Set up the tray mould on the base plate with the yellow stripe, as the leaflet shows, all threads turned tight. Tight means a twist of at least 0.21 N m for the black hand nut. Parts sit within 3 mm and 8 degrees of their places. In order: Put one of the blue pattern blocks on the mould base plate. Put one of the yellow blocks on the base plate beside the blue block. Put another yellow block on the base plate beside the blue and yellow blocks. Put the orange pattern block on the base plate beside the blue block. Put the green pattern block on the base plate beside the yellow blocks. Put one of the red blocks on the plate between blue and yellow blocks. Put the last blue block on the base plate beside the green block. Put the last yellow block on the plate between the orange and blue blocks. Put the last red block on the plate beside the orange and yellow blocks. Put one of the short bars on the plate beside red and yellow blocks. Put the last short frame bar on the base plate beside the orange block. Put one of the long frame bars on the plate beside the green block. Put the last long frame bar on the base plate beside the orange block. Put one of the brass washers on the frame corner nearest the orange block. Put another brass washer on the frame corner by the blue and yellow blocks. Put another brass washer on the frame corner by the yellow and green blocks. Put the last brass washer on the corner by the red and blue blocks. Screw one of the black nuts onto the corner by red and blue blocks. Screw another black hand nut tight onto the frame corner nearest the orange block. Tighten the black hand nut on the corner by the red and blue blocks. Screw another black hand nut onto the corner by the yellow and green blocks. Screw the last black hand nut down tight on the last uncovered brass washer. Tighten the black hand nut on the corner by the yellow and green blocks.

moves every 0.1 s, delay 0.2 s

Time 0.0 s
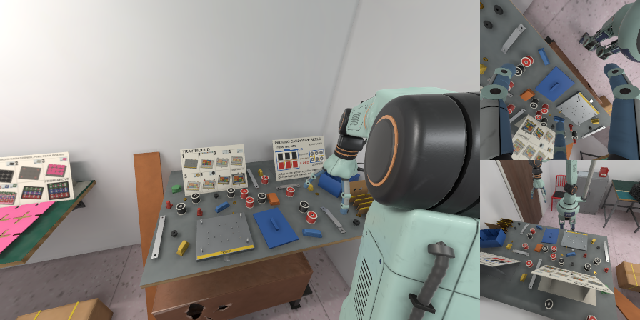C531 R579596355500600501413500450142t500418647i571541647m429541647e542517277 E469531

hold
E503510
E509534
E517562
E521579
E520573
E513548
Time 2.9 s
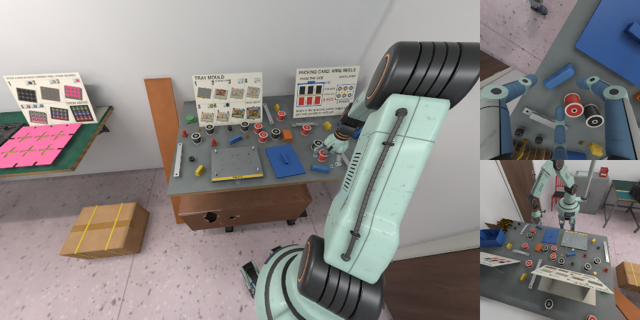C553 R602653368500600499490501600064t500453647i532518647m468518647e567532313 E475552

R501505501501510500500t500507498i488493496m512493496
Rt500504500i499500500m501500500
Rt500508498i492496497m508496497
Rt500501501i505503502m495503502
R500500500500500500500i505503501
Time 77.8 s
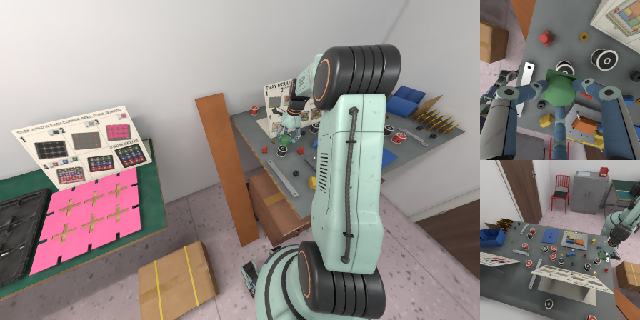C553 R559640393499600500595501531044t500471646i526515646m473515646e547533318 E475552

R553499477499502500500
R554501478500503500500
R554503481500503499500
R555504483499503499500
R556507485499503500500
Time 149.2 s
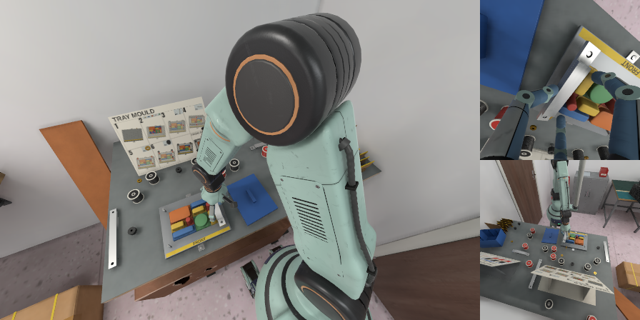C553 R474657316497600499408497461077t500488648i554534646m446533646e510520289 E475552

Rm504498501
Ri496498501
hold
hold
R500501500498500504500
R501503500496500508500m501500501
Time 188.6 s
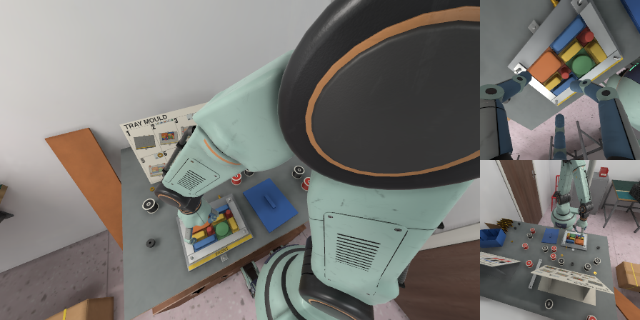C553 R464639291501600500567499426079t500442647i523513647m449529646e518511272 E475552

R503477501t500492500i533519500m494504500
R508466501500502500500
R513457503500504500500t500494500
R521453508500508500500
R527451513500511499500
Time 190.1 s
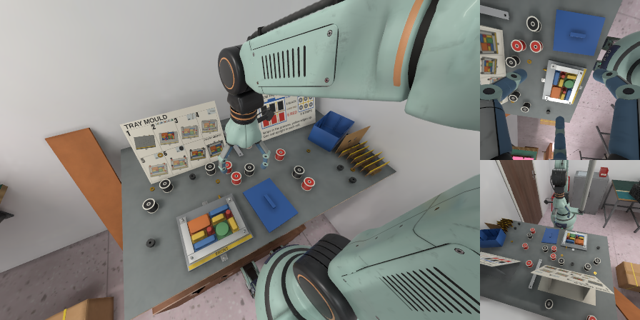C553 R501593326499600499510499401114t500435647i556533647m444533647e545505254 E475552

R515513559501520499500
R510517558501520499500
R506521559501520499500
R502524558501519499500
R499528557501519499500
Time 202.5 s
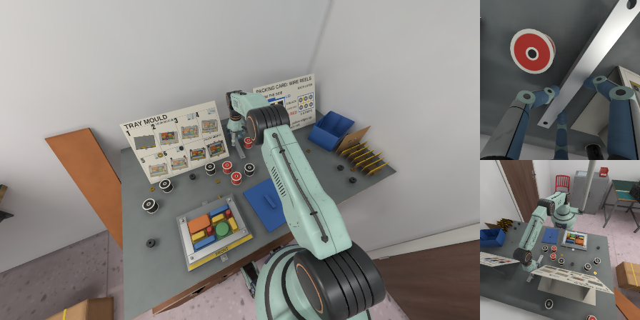C553 R494663417500600500405500469053t500491646i539526646m461527646e517574338 E475552

R525470467499485500500
R525472459499483500500
R521475453499482500500
R516478450499481500500
R513479448499482500500
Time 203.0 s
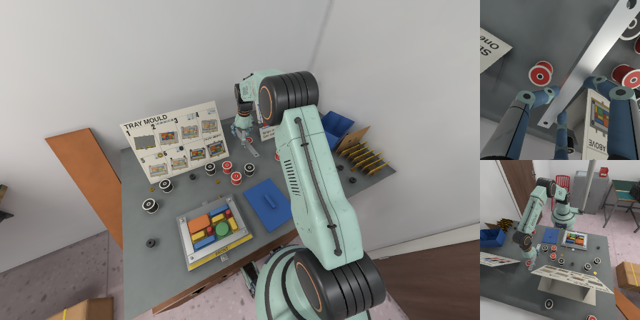C553 R505647402500600501414500449053t500491646i539526646m461527646e523548328 E475552

R508481448499482500500
R503484447499481499500
R498486445499481499500
R493487445498481500500
R489489445498480500500
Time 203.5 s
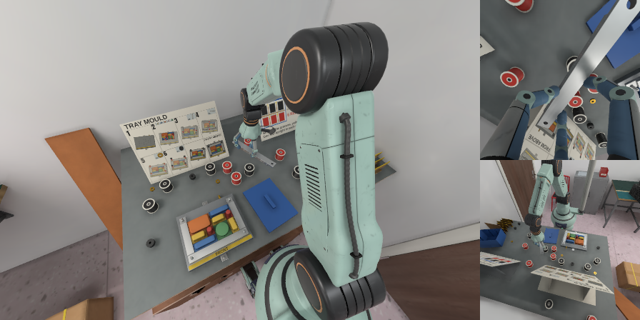C553 R509637373500600501437501422053t500491646i539526646m461527646e527525307 E475552

R486491447499481499500
R480493448499480499500
R476496449499480500500
R472499452499481500500
R468501454498481500500
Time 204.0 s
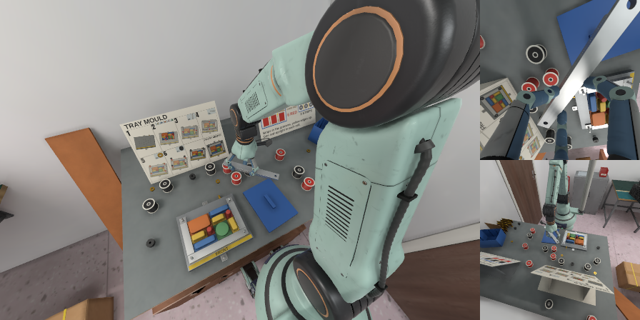C553 R501633344500600501470501405053t500491646i539526646m461527646e529513286 E475552

R464505458498481500500
R461509462499480500500
R458512466499481501500
R457516470499482501500
R455521476499482500500
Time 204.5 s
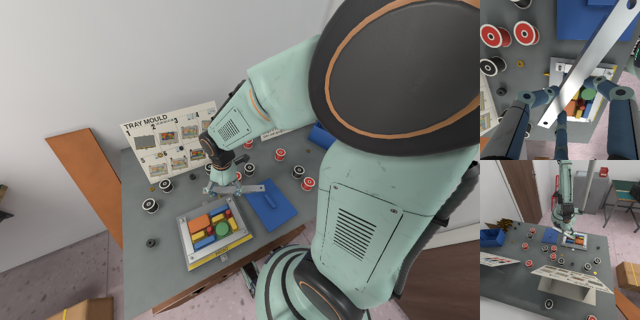C553 R482635321501600501506501400053t500491646i539526646m461527646e526511278 E475552

R455527481499482500500
R461530488499485501500
R468530494499488501500
R478526498500493501500
R487519500500497501500
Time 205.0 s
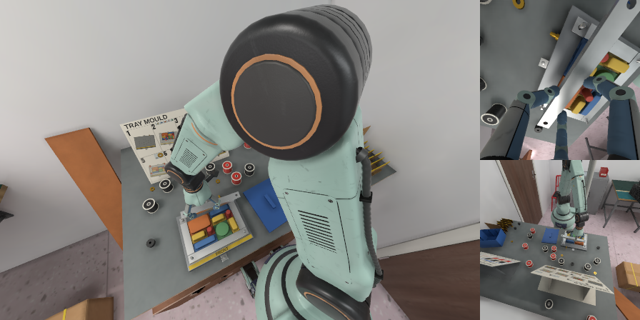C553 R462647310501600500534500406053t500491646i539526646m461527646e510517283 E475552

R495511500
hold
hold
hold
hold
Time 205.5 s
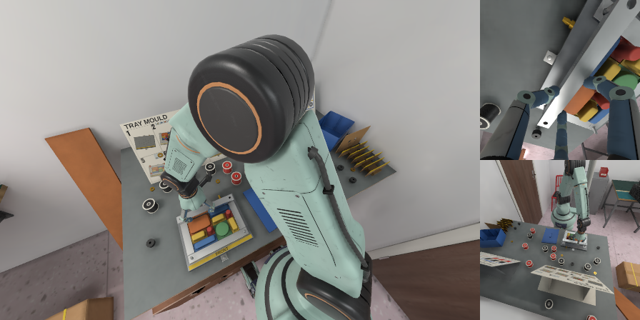C553 R455656310500600500541500409053t500491646i539526646m461527646e501523286 E475552

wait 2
R499500501499500499500
R499500502497500498500
R499501502495500497500
R499502502494500496500
R499501502494500496500
R499501502495500497500
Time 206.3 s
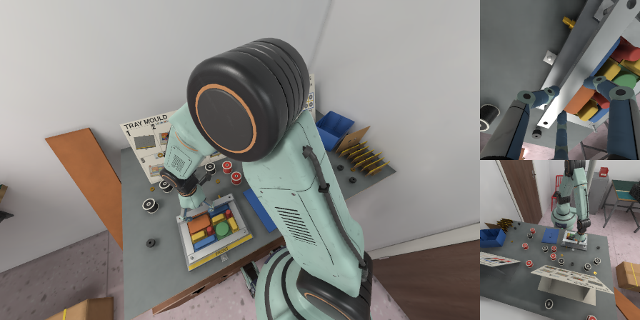C553 R455656310502600495541495409053t500491646i539526646m461527646e500525288 E475552

R499501502495500497500
R499501502494499497500
R499502501494499497500
R499502502495500497500
R499501502495500497500
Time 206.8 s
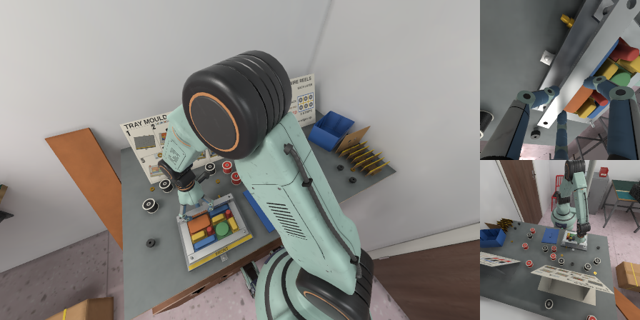C553 R455657311508598485541483410053t500491646i539526646m461527646e497529292 E475552

R499501502494500497500
R500502502495500497500
R500503501497500498500
R500502500499500499500
R500502500499500499500
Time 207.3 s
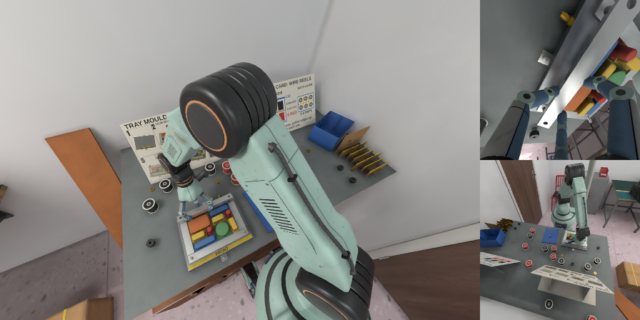C553 R454659312513596475540471413053t500491646i539526646m461527646e494533296 E475552

R500503500
R500505500
R500504500
hold
hold
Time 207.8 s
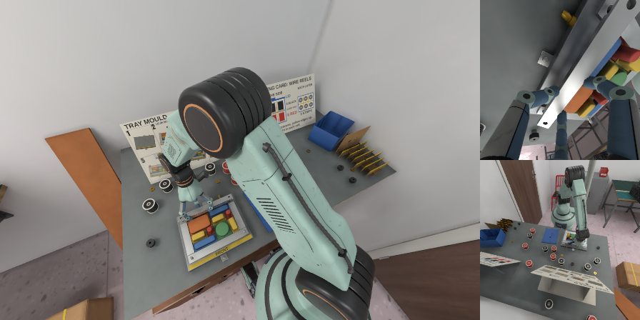C553 R454661312514595473539469413053t500491646i539526646m461527646e493535297 E475552

R500500499
R501500498
hold
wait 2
Rt500501500i516509499m486508500
Rm484509499
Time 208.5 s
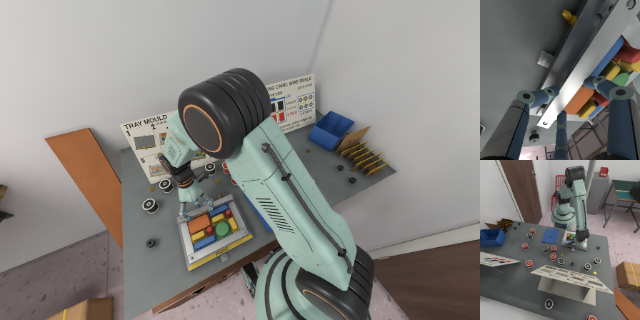C553 R454661312514595473539470413053t500491646i539526646m461527646e493535297 E475552

Rt500501500i517509499m483509499
Ri512508498m486508497
Ri505502500m492503500
Ri500498501m497499501
hold
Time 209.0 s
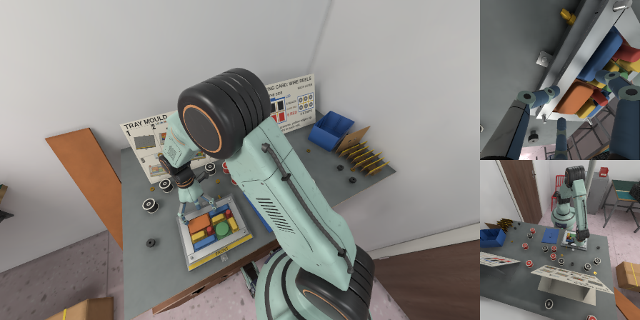C553 R455661311514595473539469413082t500491647i558537645m442538645e492535297 E475552

Ri498497501m501497501
hold
hold
Rt500495500i501500500m498500500
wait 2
Ri501500500
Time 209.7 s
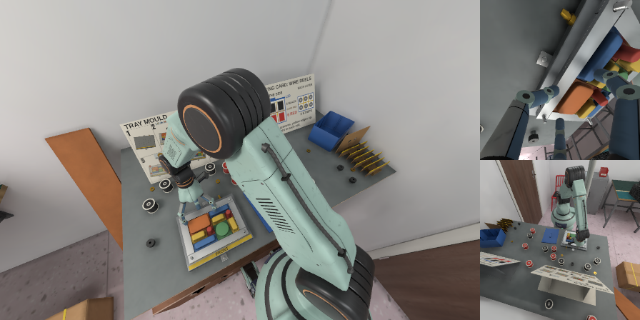C553 R455661311515595473539469413082t500489647i557533647m439535646e492535297 E475552

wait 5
R505492501501504499500t500487500i490494500m511494500
R511484503503510497500
R524480507506521493500i490494500m511494500
R538481511508531489500i490494500m511494500
R548483515509535488500i490494500m511494500
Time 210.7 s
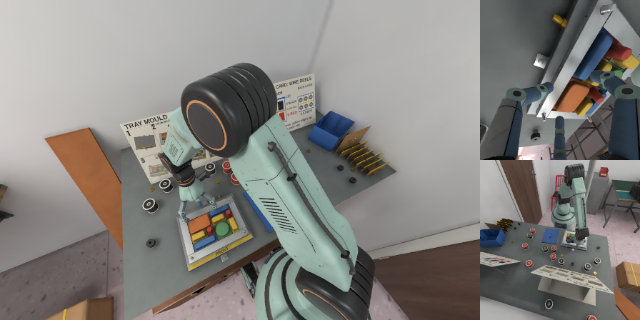C553 R457658312515595474533471410080t500477647i551529647m447530647e495532296 E475552

R554487517510536488500i490494500m511494500
R557490517510534488500i490494500m511494500
R559492517510533489500i489494500m510494500
R560493518510531490500i489494500m510494500
R560495518510530491500i490494500m510494500
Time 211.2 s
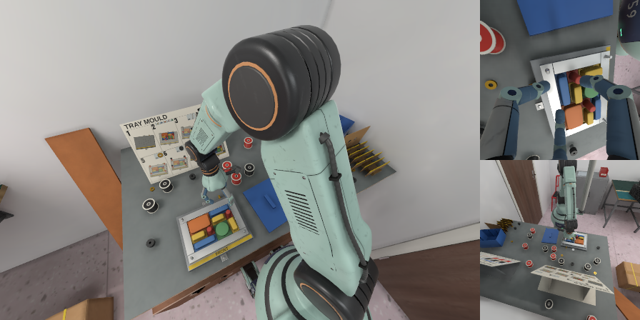C553 R483649320519596479468486406059t500473647i537521647m462522647e510522294 E475552

R560496518510530491500i495497500m509495500
R559497518510529491500i496498500m504498500
R560498518510528491500t500502499i497499499
R559499518510527492500t500501500i499499500m502499500
R559499518511527493500t500499500
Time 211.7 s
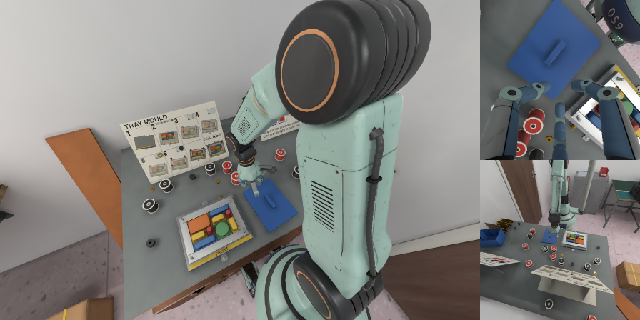C553 R516647329523596484421509440039t500473647i524514647m475514647e524517293 E475552

R560500518511528493500t500499500
R560500518511528493500
R560501519512527493500
R560501519512527493500
R559501518511527494500
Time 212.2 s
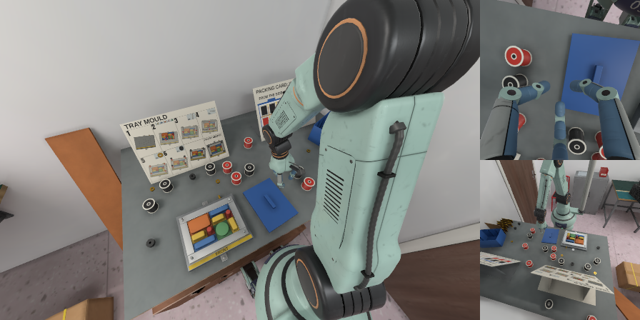C553 R548646339528595488404527490037t500473646i523513647m477513647e535516295 E475552

R559502518512527495500
R559503518512527495500
R559503519513528494500
R559503519513528494500
R559504518514528495500
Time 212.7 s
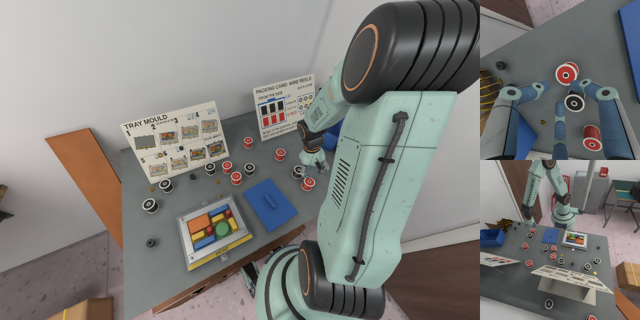C553 R581647348532595493416531545037t500474646i523513647m477513647e547519301 E475552

R560504519514529496500
R560505519515530496500
R559506519516531496500
R560507519518533496500
R559507518519534496500
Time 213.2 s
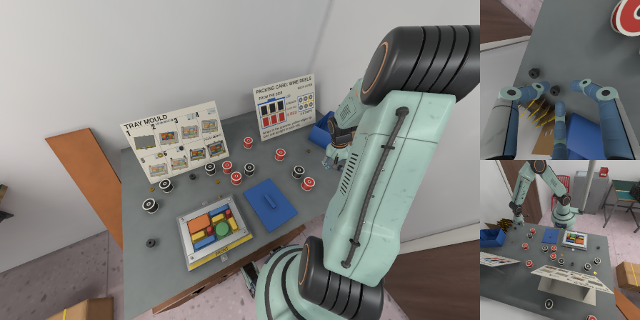C553 R613649358536593498456519588037t500474646i523513647m477513647e561526309 E475552

R553508516519535497500
R544509514519534498500
R531509510516527498500
R518508506511517498500
R507504503505508499500
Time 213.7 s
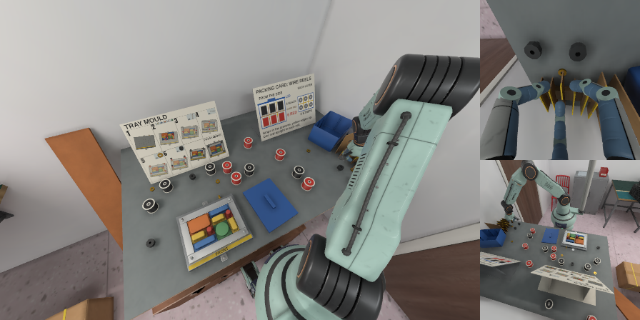C553 R642653366541591504518488598037t500473646i523513647m477513647e576537314 E475552

R502501500
hold
hold
Rm498501500
Rm495503501
hold
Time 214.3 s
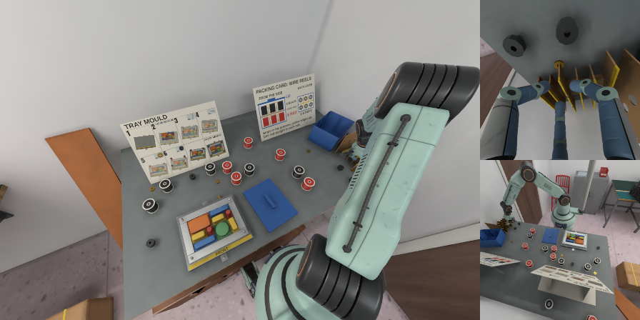C553 R647655368543590506533478592037t500474646i523513647m477513647e579539316 E475552

Rm495503501
Rm495503501
Rm495503501
Rm495503501
Rm495503501
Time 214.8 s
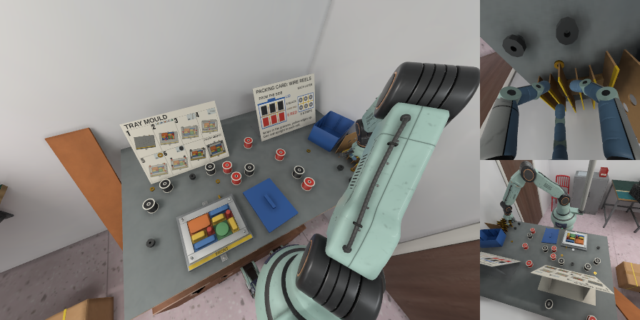C553 R647655368543590506533478592043t500474646i523513647m470517648e579539316 E475552

Rm495503501
Rm495503501
Rm495503501
Rm495503500
R500501500m491505500
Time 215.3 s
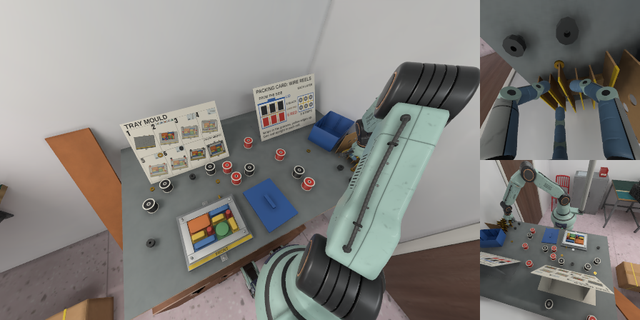C553 R647655368543590506533478592048t500474646i523513647m463522650e579539316 E475552

R502505499m491505500
R504508498501501499500m491505500
R503506498m491505499
R501502499500500500500m491505499
Rm491505499
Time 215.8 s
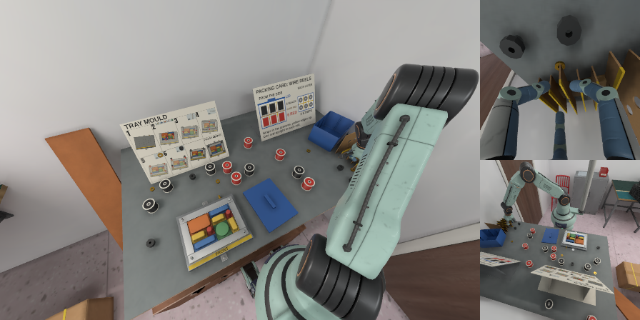C553 R648657367544590506534477591057t500474646i523513647m451528650e580540316 E475552

Rm491505498
Rm491505498
Rm491505498
Rm491505497
Rm491505497
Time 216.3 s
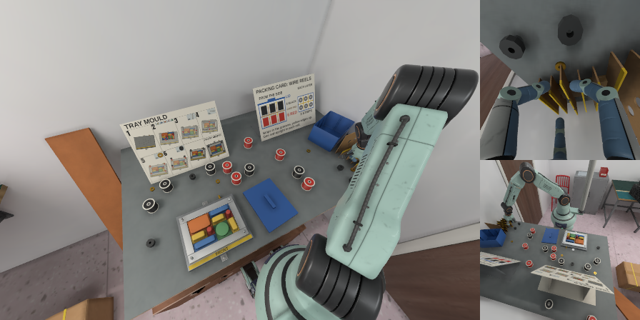C553 R649657367544590506534478591068t500474646i523513647m437536648e580541316 E475552

Rm491505496
Rm492505496
Rm492505496
Rm494504497
Rm495503497
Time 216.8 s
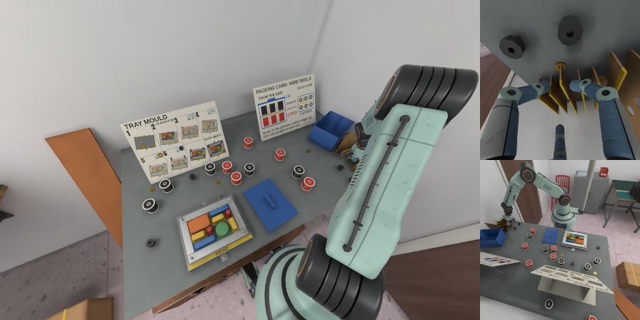C553 R649657367544590506534478591078t500474646i523513647m424544643e580541316 E475552

Rm495503497
hold
hold
Rm493504495
Rm492504494
Rm492504494
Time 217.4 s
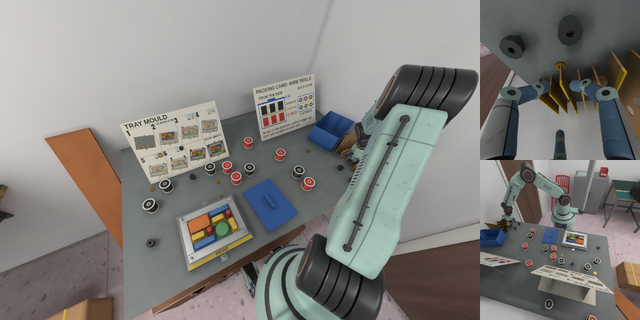C553 R649657367544590506534478591084t500474646i523513647m416549638e580541316 E475552

Rm493504493
Rm494504494
hold
hold
hold
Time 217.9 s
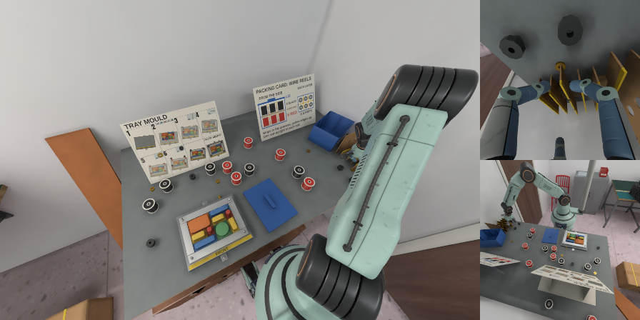C553 R649657367544590506534478591092t500474646i523513647m405555629e580541316 E475552

hold
R501506500501500502500
R502513500501500503500
R503516500501500504500
R502515500501499503500
R502513501501499502500
